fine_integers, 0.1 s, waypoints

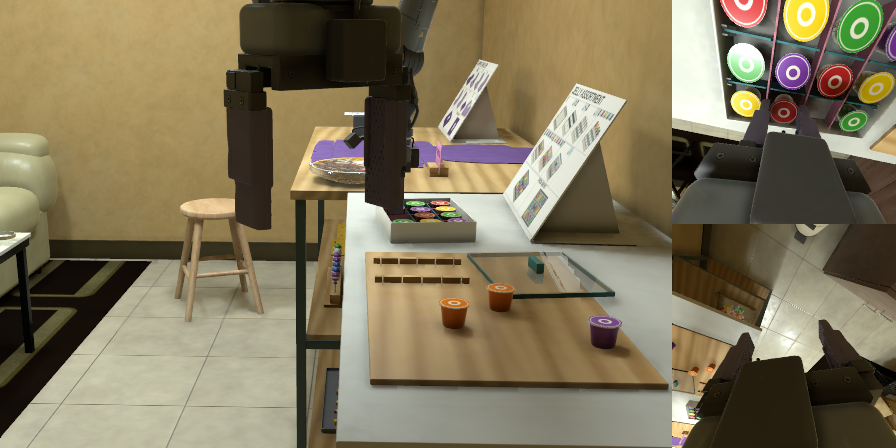R 578 -214 279, 0 0 -100, 0 -100 0, 94. L -180 508 44, 1 0 -100, 85 -53 0, 39. Base. Camera 1000 -517 389, -78 58 -24, 60 80 1
57785,-21373,27886,-31415,3,14,9400,-17957,50850,4371,27464,15227,104,3893,0,0,0

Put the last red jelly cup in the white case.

57861,-21410,27875,-31413,3,14,9400,-17874,50938,4132,27498,15212,95,3781,-14,-10,3
